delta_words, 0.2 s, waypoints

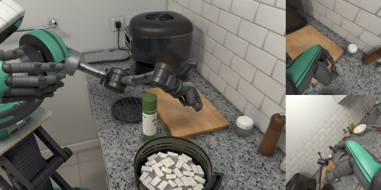R -206 205 421, 51 22 83, 84 6 -54, 96, tips 15 -12 123, 21 106 124, 4 106 125, -13 107 122, -28 104 102. L 204 523 676, 58 74 -34, -28 -21 -94, 0, tips 18 -37 106, 19 -52 108, 6 -43 70, -10 -41 62, -22 -39 56. Camera 673, -1 56 83, 100 1 0

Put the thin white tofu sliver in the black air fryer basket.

R left 11 up 11 away 6 tipaway 0 L left 26 up 16 near 49 tipnear 1 cw 8 tipright 1t500499499i500501499m500500500r500500500l500499501
